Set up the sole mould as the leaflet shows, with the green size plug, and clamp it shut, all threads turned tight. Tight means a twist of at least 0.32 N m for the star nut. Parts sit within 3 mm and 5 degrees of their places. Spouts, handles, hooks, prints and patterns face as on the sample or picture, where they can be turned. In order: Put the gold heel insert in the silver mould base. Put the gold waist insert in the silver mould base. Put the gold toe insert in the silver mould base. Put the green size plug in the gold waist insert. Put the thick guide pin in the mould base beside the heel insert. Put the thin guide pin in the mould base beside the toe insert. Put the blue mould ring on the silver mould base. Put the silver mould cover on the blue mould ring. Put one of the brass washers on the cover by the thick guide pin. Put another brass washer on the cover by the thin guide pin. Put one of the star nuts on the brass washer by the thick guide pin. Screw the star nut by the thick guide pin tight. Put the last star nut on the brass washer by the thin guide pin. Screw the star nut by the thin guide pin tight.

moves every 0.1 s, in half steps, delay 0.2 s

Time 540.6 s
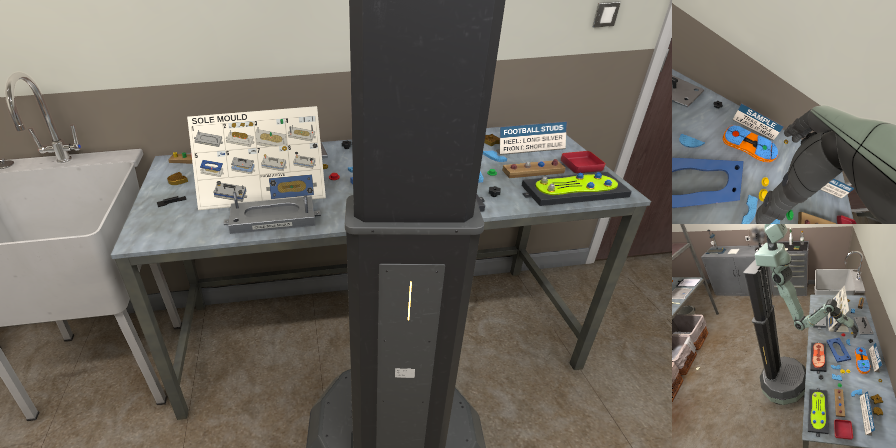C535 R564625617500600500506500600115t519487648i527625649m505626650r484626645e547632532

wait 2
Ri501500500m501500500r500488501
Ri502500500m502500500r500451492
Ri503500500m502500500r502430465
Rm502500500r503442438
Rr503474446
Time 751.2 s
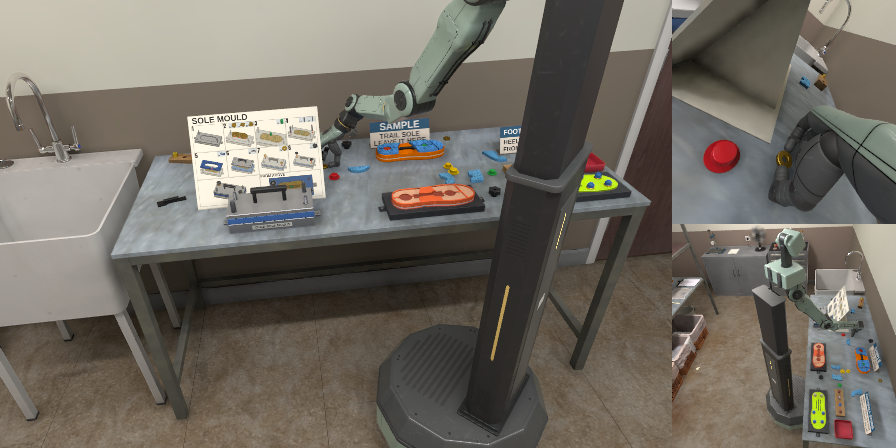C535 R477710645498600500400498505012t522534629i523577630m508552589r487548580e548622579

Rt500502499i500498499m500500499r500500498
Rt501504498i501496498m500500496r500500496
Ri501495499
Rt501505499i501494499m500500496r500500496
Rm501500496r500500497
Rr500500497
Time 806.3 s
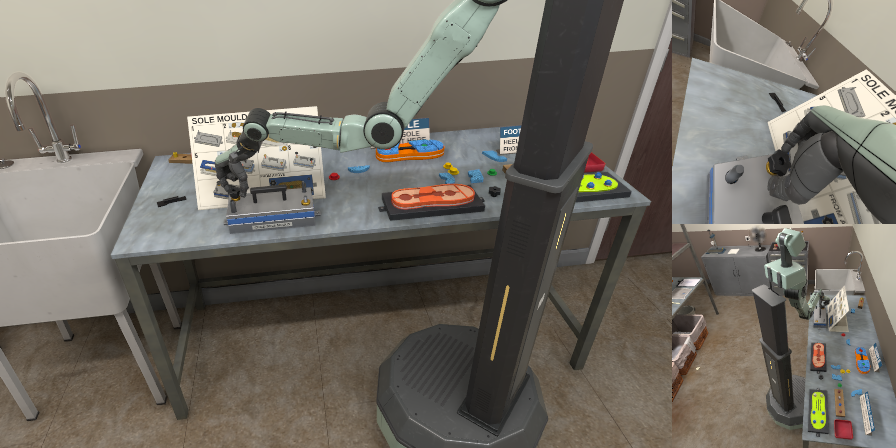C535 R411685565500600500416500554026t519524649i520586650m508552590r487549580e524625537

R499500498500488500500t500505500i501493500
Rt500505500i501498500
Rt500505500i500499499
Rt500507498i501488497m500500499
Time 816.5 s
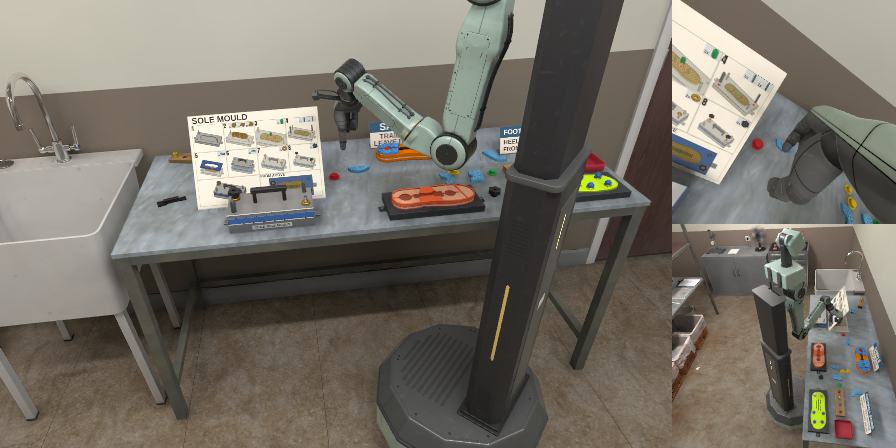C535 R501662601496600491499509600031t519522648i520591650m508552589r487548579e572640530

R600488541498496501500
R596488539
R592488536499498498500
R590490533499498498500
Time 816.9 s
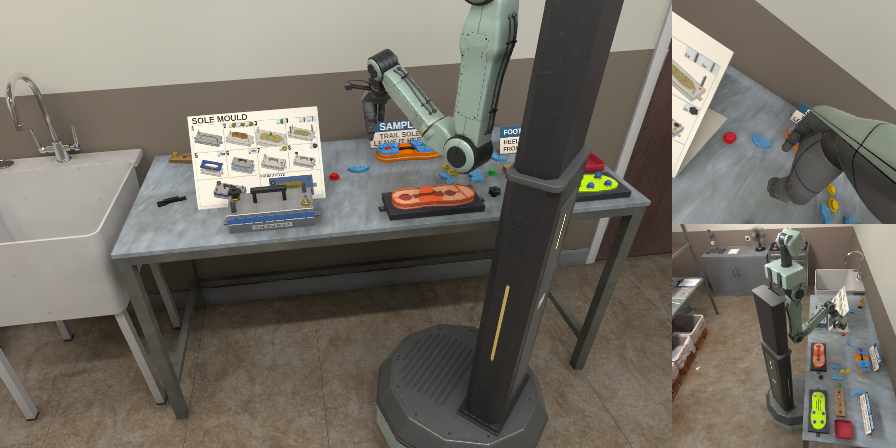C535 R523659610496599489496510599031t519522648i520591650m508552589r487548579e577640526

R592494529499498498500
R595498522499496498500
R596504517
R596510510502496499500
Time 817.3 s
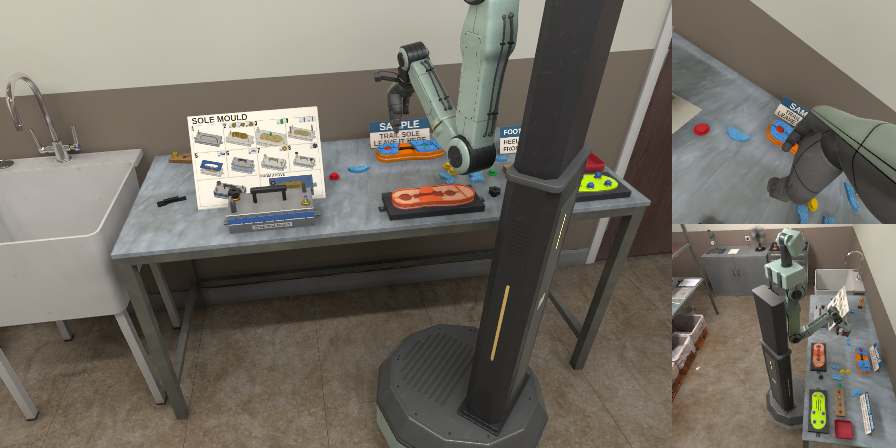C535 R544657617496599488494512599031t519522648i520591650m508552589r487548579e578640524

R594516499502496499500
R593520490503496498500
R591528480502496496500
R587534473502496496500
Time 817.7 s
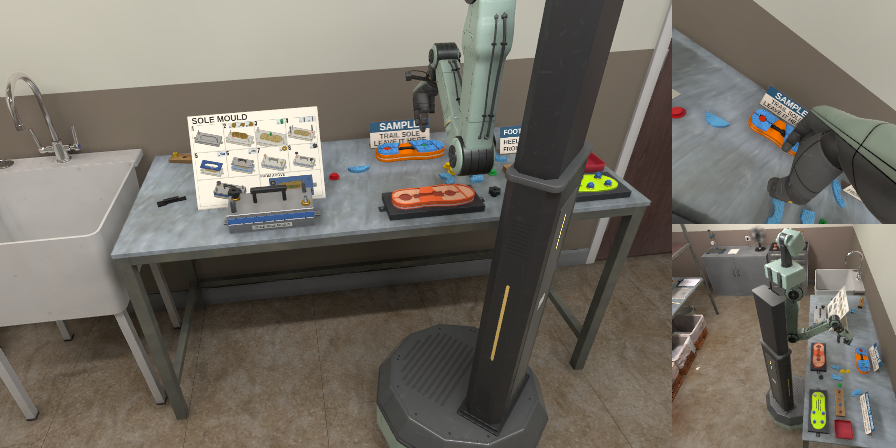C535 R565660618496599488491511599031t519522648i520591650m508552589r487548579e576640518

R580538466503496498500
R574540460503496498500
R568542454505496497500
R563544453505496497500
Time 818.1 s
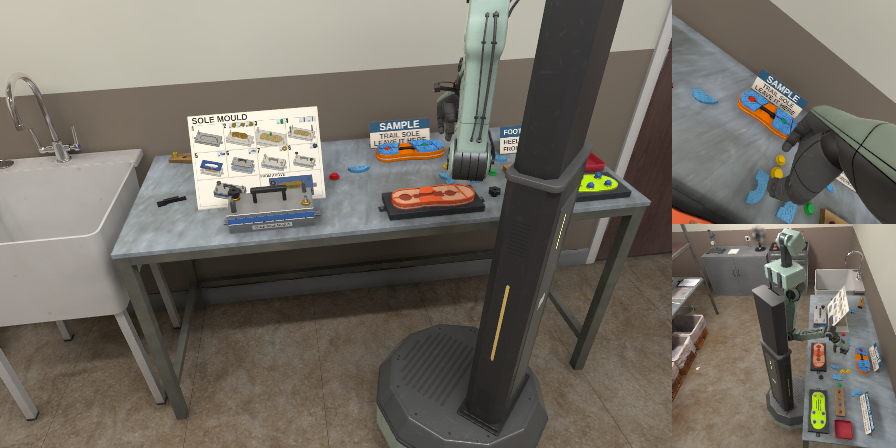C535 R584667612497600491487509599031t519522648i520591650m508552589r487548579e571638510

R559544451505496497500
R557546452503496498500
R557546452503496498500
R557546452503496498500
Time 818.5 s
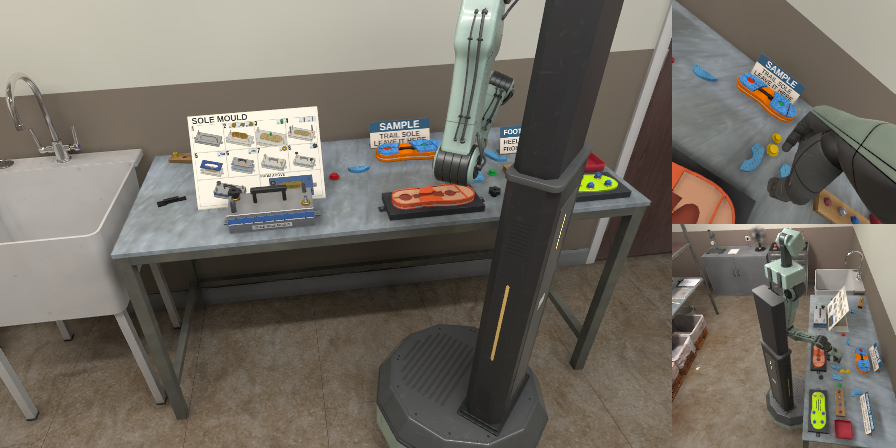C535 R598677601498600495484505599031t519522648i520591650m508552589r487548579e561636505

R555544453503496498500
R554546451503496498500
R555548453
R545544462501498497500
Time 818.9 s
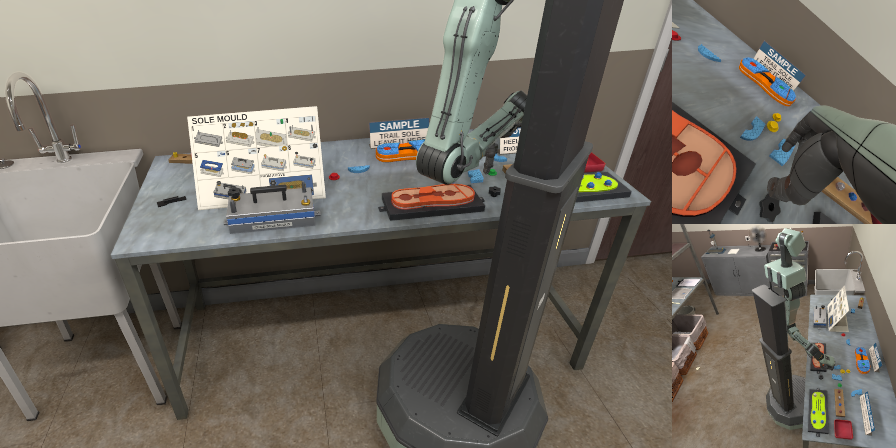C535 R610687591498600499481501598031t519522648i520591650m508552589r487548579e554636511

R525536479501498497500
R509524492
R503510498
hold
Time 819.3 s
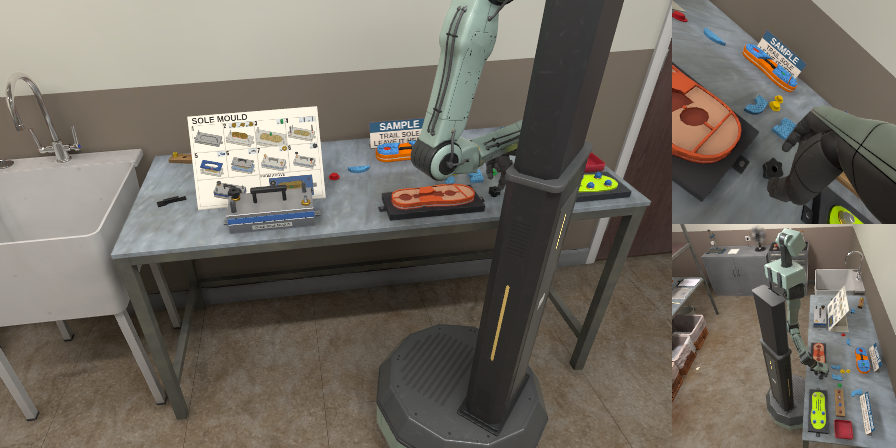C535 R618696584499600501480499598031t519522648i520591650m508552589r487548579e554637515

hold
hold
R499506503
R500512504
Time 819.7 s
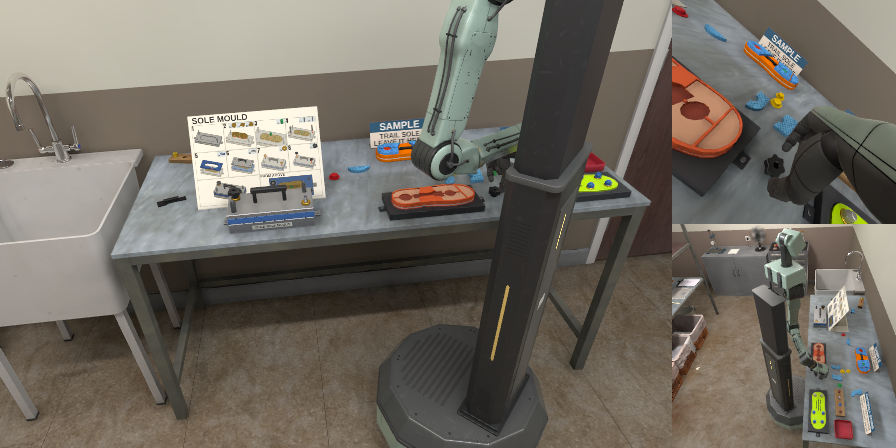C535 R618696584500600500480500598031t519522648i520591650m508552589r487548579e554637515

R500520504
R501526502
R500524500
R500516500499498498500
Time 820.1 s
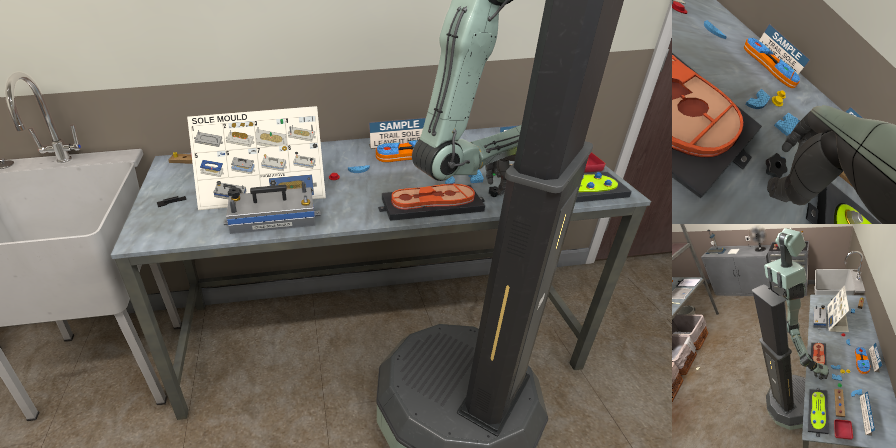C535 R619701585500600500480500598031t519522648i520591650m508552589r487548579e555637515

R500508500
R500502500500500500500
hold
hold
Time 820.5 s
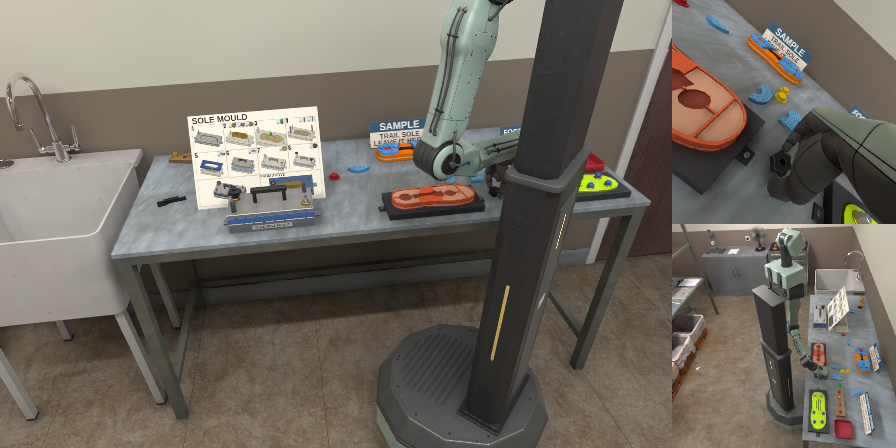C535 R618703585500600499479501598031t519522648i520591650m508552589r487548579e555637515

Rt501503500i500496500
Rt501505500i500495500
Ri500495500
Rt500504500i500495500
Rt500503500i500495500
Rt499503500i500495500
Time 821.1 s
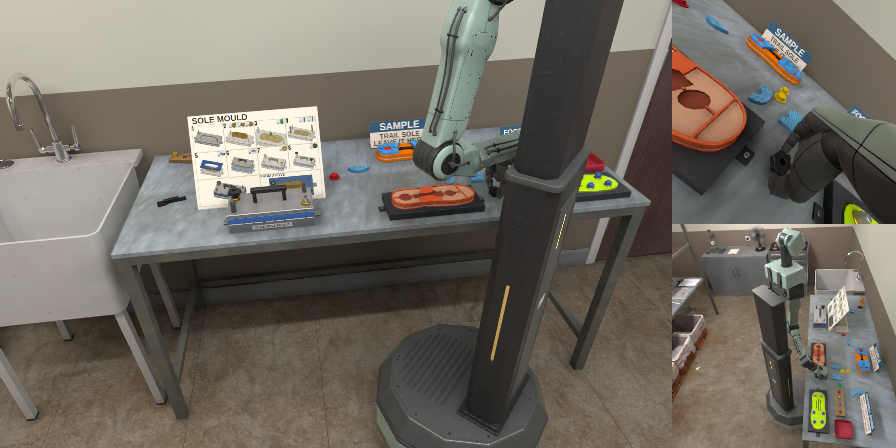C535 R618703585500600499479501598024t520526648i520586650m508552589r487548579e555637515

Rt500503500i501495500
Rt500503500i501494500
Rt500499500i500498500
Rt500504499i500495498m500500499r500500499
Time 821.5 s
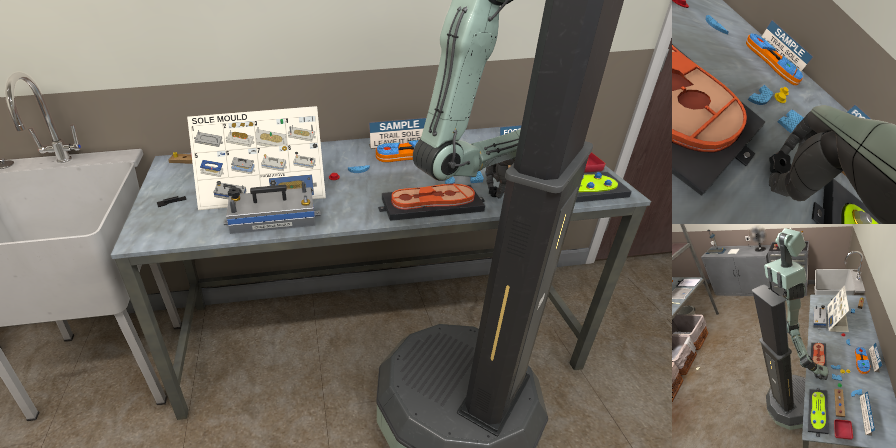C535 R618703585500600499479500598019t519529648i520581650m508552589r487548579e555637515

Rt501510498i501491497m500500496r500500497
Rt501514497i501488497r500500496
Ri501489498m500500496
Rm500500496r500500497
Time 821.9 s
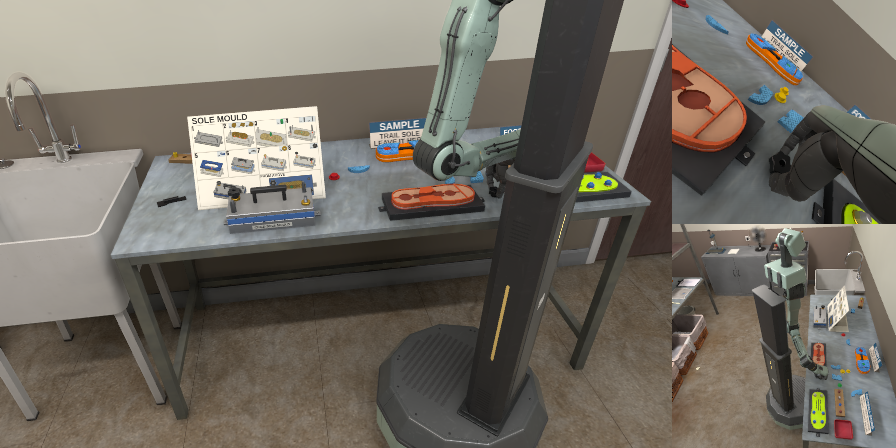C535 R618703585500600499479501598018t519529648i521579650m508553587r487548577e555637515

Rm500500496r500500497
Ri502488497m500500496r500500497
Rm500500496r500501497
R500492500
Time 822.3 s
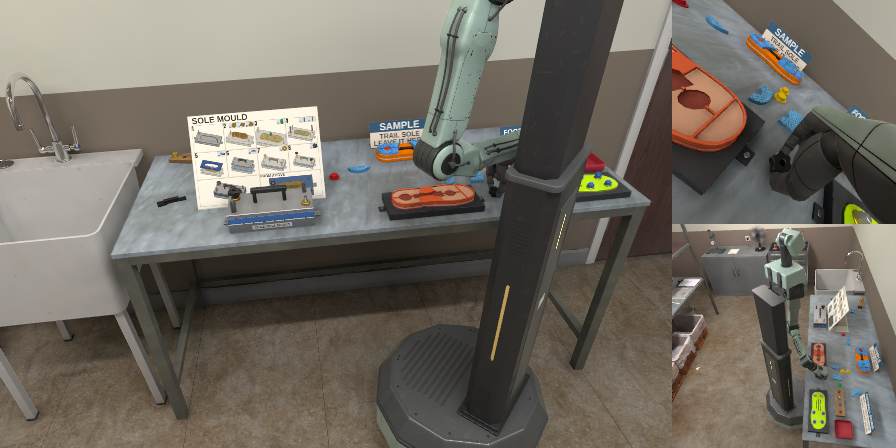C535 R618703585500600499479500598017t519530648i520580650m508553582r487548573e555637515

R500476500500498500500m500500497r500501497
R487464506500492500500
R463454516500482500500m500501498r500501498
R438454525500474500500
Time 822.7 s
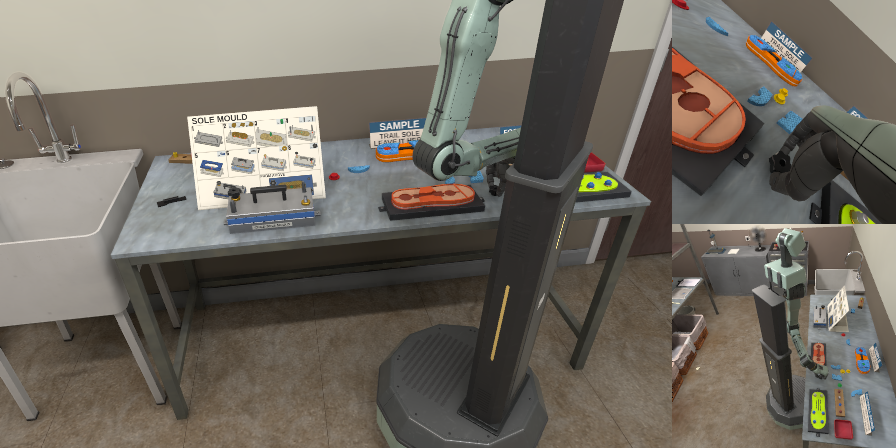C535 R618700585500600500478500598017t519530648i521579650m508553577r487550570e555637515

R421460532500468500500t502512498r500502499
R412464537500464500500
R412468540501462502500
R412472540502462503500
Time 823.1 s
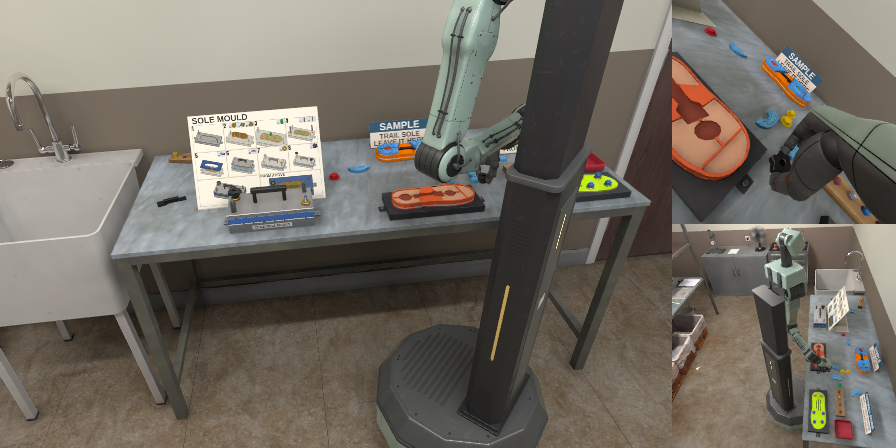C535 R604690591501600499458501591017t520530648i521579650m508554576r487551568e557636508

R412474540502464503500
R410474538501464502500
R410474538501464502500
R410474538502464503500
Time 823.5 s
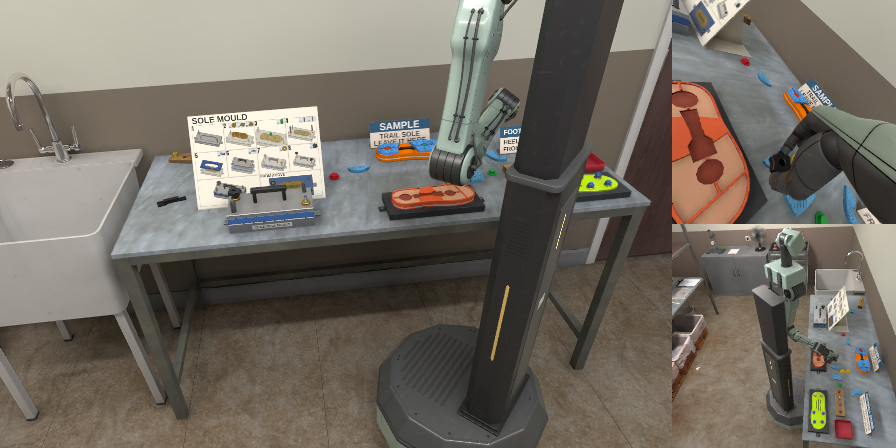C535 R584684599502600499434502576017t520530648i521579650m508554576r487552568e566637506

R410474534502464503500
R408476528501464502500
R409478520501462502500
R409480510499462503500
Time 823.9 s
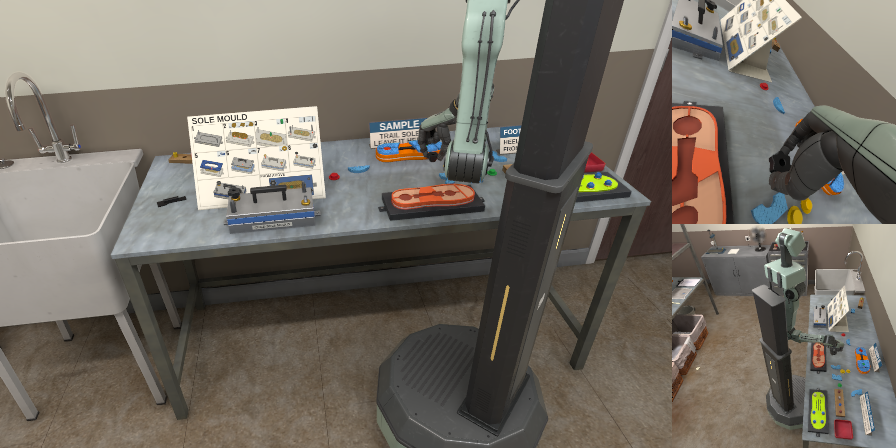C535 R565678607502600501416502555017t520530648i521579650m508554576r487552568e574639513

R408482501499462503500
R410486493500462504500
R412488485500462504500
R413490475499462503500
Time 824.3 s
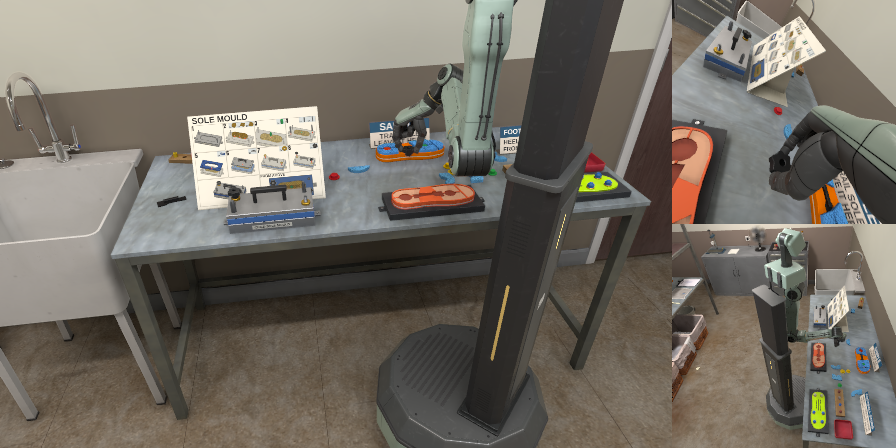C535 R544674608502600501404502529017t520530648i521579650m508554576r487552568e577640522

R414492465499462503500
R414494458499462503500
R413496449499462503500
R415498441499462503500
